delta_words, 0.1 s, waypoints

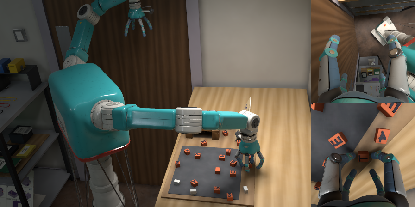R 280 1060 1256, 3 100 -9, 91 -6 -42, 51, tips 0 -32 123, 32 0 123, 0 32 123, -32 0 123. L -165 674 1962, 0 100 0, 44 0 -90, 126, tips 0 73 123, 73 0 123, 0 -73 123, -73 0 123. Base. Camera 1092, -5 50 87, 99 11 0

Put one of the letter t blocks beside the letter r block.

R down 1 tipaway 0 close 9t500507500i493500500m500493500r507500500 L near 1 B500500500
